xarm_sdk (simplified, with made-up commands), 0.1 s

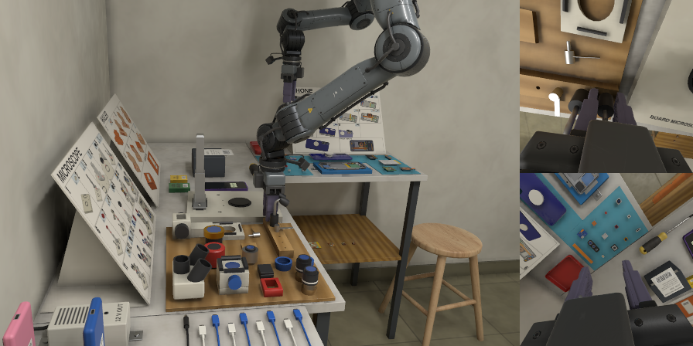R 300 -300 262, 0 0 -100, 0 100 0, 46. L 186 279 45, -1 0 -100, 48 -88 -1, 26. Base. Camera -113 1353 515, 28 -91 -31, -95 -31 5
right.set_servo_cartesian([299.9, -299.7, 261.9, 180.0, 0.0, 180.0])
right.set_gripper_position(419)
left.set_servo_cartesian([185.6, 278.8, 45.0, -179.7, 0.2, 28.6])
left.set_gripper_position(232)
base.move(0.0, 0.0, 0.0)

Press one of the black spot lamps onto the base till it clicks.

right.set_servo_cartesian([300.1, -299.7, 261.9, 180.0, 0.0, 180.0])
left.set_servo_cartesian([185.4, 278.8, 45.2, -179.7, 0.2, 28.6])
left.set_gripper_position(0)
base.move(0.0, 0.2, 0.0)
